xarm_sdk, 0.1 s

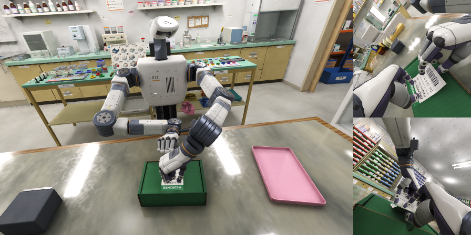R 615 -7 108, 87 -14 -47, 45 -19 88, 15, tips 15 23 124, 15 65 125, 7 43 73, -10 41 65, -21 39 59. L 686 -11 97, 13 -1 -99, 12 99 0, 14, tips 15 -26 124, 15 -67 125, 7 -43 68, -9 -41 61, -21 -40 55. Base. Camera 1041 -15 569, -84 7 -53, 12 99 -5
right.set_servo_cartesian([615.2, -6.8, 107.5, 118.4, -5.6, 77.6])
right.set_gripper_position(137)
right.move_thumb(15.0, 23.2, 124.0)
right.move_index(15.3, 64.6, 125.2)
right.move_middle(6.6, 42.7, 72.7)
right.move_ring(-9.7, 40.9, 64.7)
right.move_little(-21.2, 39.3, 58.9)
left.set_servo_cartesian([685.9, -11.3, 96.6, 179.9, 7.5, 173.3])
left.set_gripper_position(121)
left.move_thumb(14.6, -26.4, 124.1)
left.move_index(15.3, -66.7, 125.3)
left.move_middle(6.6, -43.4, 68.5)
left.move_ring(-9.5, -40.9, 61.2)
left.move_little(-21.0, -40.0, 55.2)
base.move(0.0, 0.0, 0.0)

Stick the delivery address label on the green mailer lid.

right.set_servo_cartesian([614.9, -6.6, 107.9, 118.4, -5.6, 77.6])
right.set_gripper_position(114)
right.move_thumb(15.8, 25.5, 124.0)
right.move_index(15.2, 64.4, 125.0)
right.move_middle(6.5, 43.1, 73.8)
right.move_ring(-9.8, 40.4, 65.1)
right.move_little(-20.8, 39.4, 59.1)
left.set_servo_cartesian([671.8, -9.5, 85.4, 179.9, 7.5, 173.3])
left.set_gripper_position(171)
left.move_thumb(14.9, -22.5, 124.7)
left.move_index(14.6, -71.1, 125.8)
left.move_middle(6.6, -43.5, 70.1)
left.move_ring(-9.5, -40.9, 62.6)
left.move_little(-21.0, -39.6, 56.8)
base.move(0.0, -0.1, 0.0)
